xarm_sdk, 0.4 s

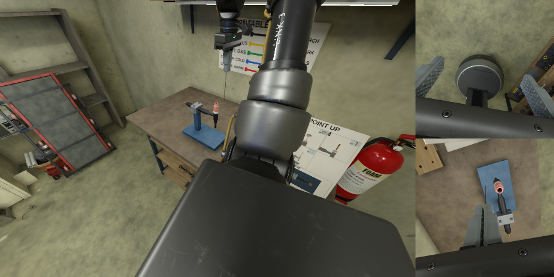R 270 -685 1247, -4 0 -100, 28 96 -1, 1. L 627 86 1104, 0 0 -100, 0 -100 0, 110. Base. Head -66 43. Camera 84 -76 1444, 30 -67 -68, -91 -41 0
right.set_servo_cartesian([269.6, -684.8, 1247.1, -179.3, -1.9, 163.4])
right.set_gripper_position(10)
left.set_servo_cartesian([627.0, 85.8, 1103.9, -180.0, -0.1, 0.0])
left.set_gripper_position(850)
base.move(0.0, 0.0, 0.0)
head.move(-65.9, 43.1)

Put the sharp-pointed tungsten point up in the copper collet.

right.set_servo_cartesian([298.9, -658.6, 1251.3, -180.0, -2.1, 164.4])
right.set_gripper_position(0)
left.set_servo_cartesian([627.0, 85.8, 1103.7, -180.0, -0.1, 0.0])
head.move(-65.8, 43.0)
